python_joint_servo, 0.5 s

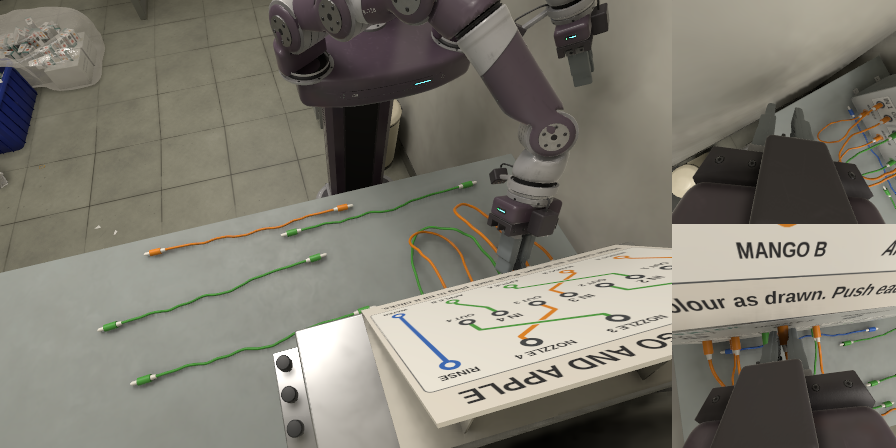R joints -32 60 -12 77 136 -40 -123, 622 45 1057, 55 -19 -81, 1 -97 24, 14. L joints 5 -11 4 145 121 -30 -84, 326 309 1161, 35 46 -82, 79 -62 -1, 25. Torso joints 780. Base. Camera 780 -281 1625, -48 9 -87, 25 97 -4
right.servo_j([-0.556, 1.051, -0.215, 1.337, 2.373, -0.707, -2.138])
right.gripper.move(0.014)
left.servo_j([0.089, -0.191, 0.066, 2.533, 2.115, -0.520, -1.469])
left.gripper.move(0.025)
torso.move(0.780)
base.move(0.000, 0.000, 0.000)

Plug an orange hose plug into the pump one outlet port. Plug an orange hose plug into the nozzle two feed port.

right.servo_j([-0.564, 1.023, -0.202, 1.386, 2.304, -0.679, -2.061])
right.gripper.move(0.000)
left.servo_j([0.088, -0.190, 0.068, 2.533, 2.113, -0.520, -1.466])
